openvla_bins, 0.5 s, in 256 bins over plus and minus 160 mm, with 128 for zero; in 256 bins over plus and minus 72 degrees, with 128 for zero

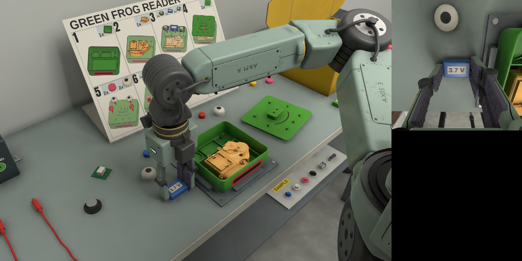R -42 110 698, 1 77 64, 74 -43 51, 44. Camera 555, -1 -77 -64

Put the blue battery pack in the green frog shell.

135 89 109 128 128 128 68
